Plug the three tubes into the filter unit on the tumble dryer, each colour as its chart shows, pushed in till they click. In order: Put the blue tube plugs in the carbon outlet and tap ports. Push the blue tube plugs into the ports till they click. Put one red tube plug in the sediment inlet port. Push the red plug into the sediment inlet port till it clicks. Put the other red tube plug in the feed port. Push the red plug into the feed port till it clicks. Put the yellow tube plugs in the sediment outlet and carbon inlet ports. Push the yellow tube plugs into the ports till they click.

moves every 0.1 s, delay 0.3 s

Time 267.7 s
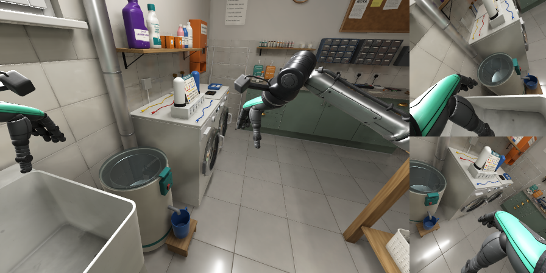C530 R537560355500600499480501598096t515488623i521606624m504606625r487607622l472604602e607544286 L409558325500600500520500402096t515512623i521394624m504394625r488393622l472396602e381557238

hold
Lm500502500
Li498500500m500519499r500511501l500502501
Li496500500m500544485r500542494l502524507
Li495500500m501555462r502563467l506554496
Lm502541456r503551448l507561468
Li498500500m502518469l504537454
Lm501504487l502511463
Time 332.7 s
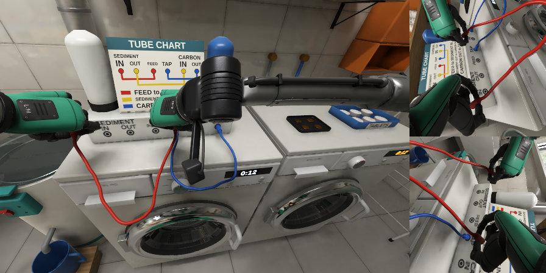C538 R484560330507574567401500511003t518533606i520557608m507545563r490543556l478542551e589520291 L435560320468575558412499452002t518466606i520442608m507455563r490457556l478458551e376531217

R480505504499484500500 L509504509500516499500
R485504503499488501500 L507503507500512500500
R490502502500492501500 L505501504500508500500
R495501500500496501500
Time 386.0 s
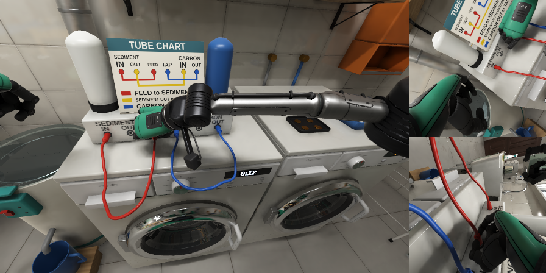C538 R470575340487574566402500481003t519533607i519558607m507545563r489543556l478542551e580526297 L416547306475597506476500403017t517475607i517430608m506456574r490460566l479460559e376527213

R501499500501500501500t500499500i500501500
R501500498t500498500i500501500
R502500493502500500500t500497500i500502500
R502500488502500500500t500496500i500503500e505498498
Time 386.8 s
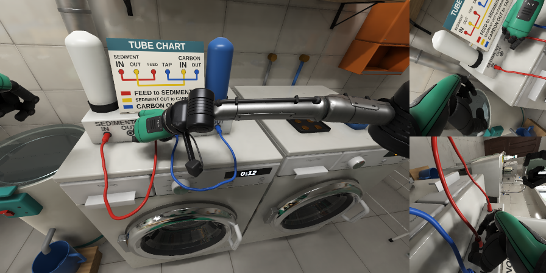C538 R471575336487571569402500481011t519528607i518563608m507544564r490542556l478542552e583526296 L416547306475597506476500403017t517475607i517430608m506456574r490460566l479460559e376527213

Rm499500505r500500502l501499504
Rt500503500i500497500m500500504r500499505l501499504
Rt500505500i500495500
R500500500
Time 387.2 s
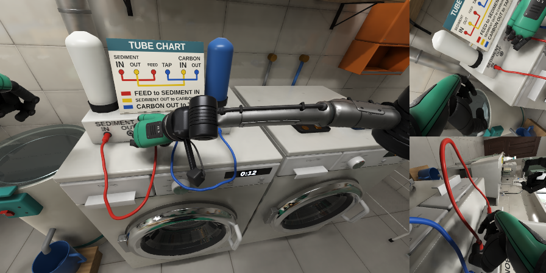C538 R471575333486570570402500481012t517528607i517566608m506544572r490541562l478539557e584527295 L416547306475597506476500403017t517475607i517430608m506456574r490460566l479460559e376527213

Rt500503500i501495500
Ri501495500
Rt500502500i501495500
Rt500502500i500495500
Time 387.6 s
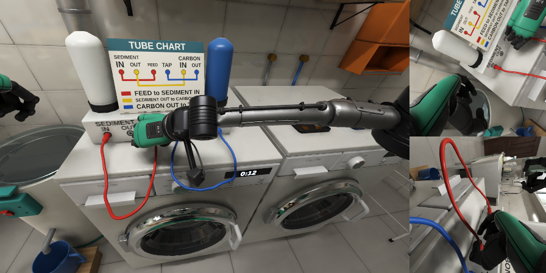C538 R471575333486570570402500481004t517533607i518560608m507544574r490540566l479539560e584527295 L416547306475597506476500403017t517475607i517430608m506456574r490460566l479460559e376527213

Rt500503500i500495500
Rt500503500i500495500
Rt500504499i501495499
Rt500504499i501494498
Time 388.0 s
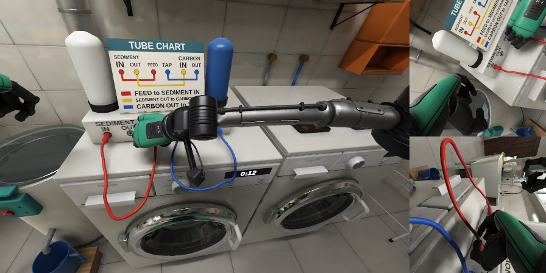C538 R471575333486570570402500481000t517535607i519554609m507544574r490540566l479539560e584527295 L416547306475597506476500403017t517475607i517430608m506456574r490460566l479460559e376527213

Rt500501498i500497498
Rt500505497i501494497m500500499r500501498l500500499
Rt501509495i502491495m500500497r500500497l501500497
Ri502491494
Rm500500497r500500497l501501497
Rm500500497r500500497l501500497
Rm500500497l500500498
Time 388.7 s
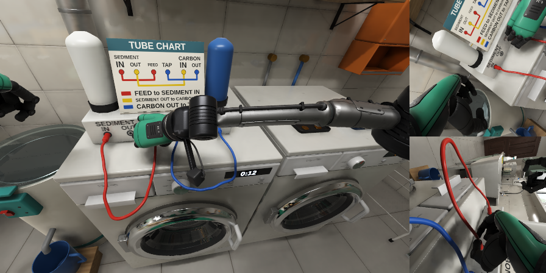C538 R471575333486570570402500481000t518535607i520552608m507544571r490540563l479539557e584527295 L416547306475597506476500403017t517475607i517430608m506456574r490460566l479460559e376527213

Rm500500497r500501497l500500498
R500500501t500511495i501490494m500500497r500501497l500500498
R499499507t501512494i502489493m500500497l500501498
R498499512m500500497r500501498l500501498
R497499516m500500497r500501498
R498500514m500501498l500501499
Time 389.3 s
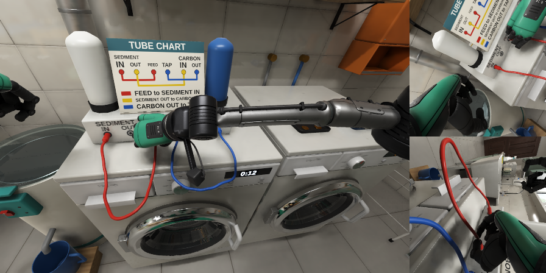C538 R471575334486571570402500481000t518535606i520552608m507544566r490541558l478540553e583527296 L416547306475597506476500403017t517475607i517430608m506456574r490460566l479460559e376527213

R501500510r500501499l500501499
hold
R500500508r500502499
R499501509
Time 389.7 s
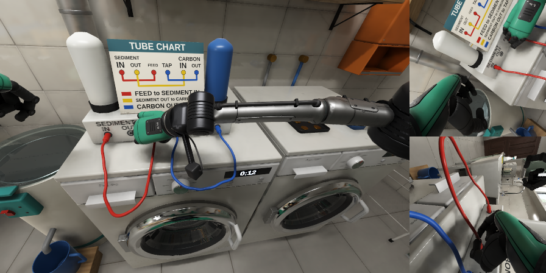C538 R470575337486571569402500480000t519535605i519552607m507545563r490542557l478541551e582527296 L416547306475597507476501403017t517475607i517430608m506456574r490460566l479460559e376527214

R498500509
R498500509
R499499509
R500499510
